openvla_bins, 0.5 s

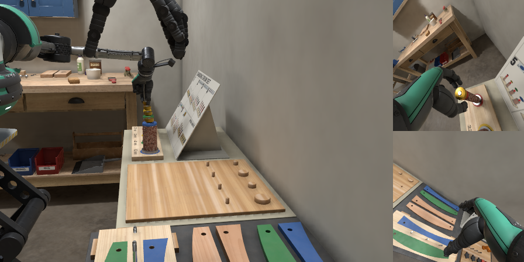R -84 -112 506, -1 96 27, 99 -2 12, 96, tips 15 -12 123, 21 106 124, 4 106 125, -13 107 122, -28 104 102. L -213 -128 1589, -1 96 29, 37 27 -89, 42, tips 15 -18 124, 24 -75 125, 6 -75 125, -10 -40 61, -22 -40 55. Base. Camera 445, 1 -96 -27

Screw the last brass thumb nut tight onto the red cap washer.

128 128 128 128 128 128 255 128 128 128 128 128 128 128 128 128 128 128 128 128 128 128 128 128 128 128 128 128 87 128 122 128 128 131 128 128 132 128 128 128 131 129 129 131 128 128 128
